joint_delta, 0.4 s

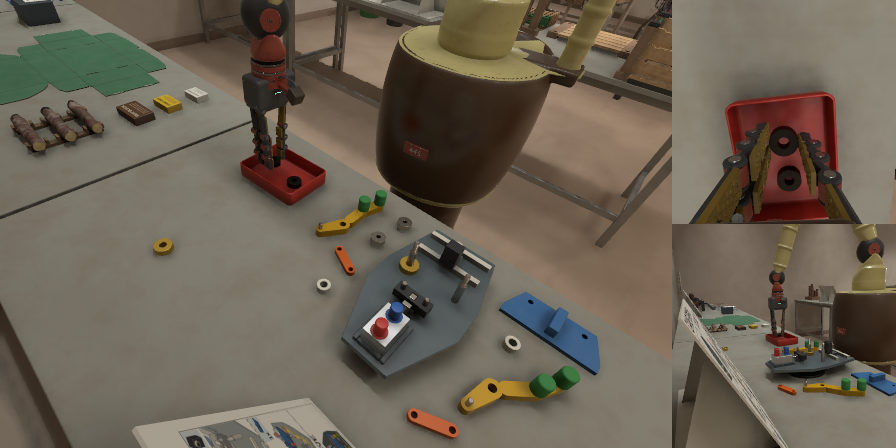R joints 32 19 45 99 1 17 63, 422 -239 53, 0 0 -100, -100 10 0, 31. Torso joints 273. Base. Camera 888 255 504, -60 -39 -70, -61 79 8

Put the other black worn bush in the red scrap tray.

R500527511483500479500514 B500500500
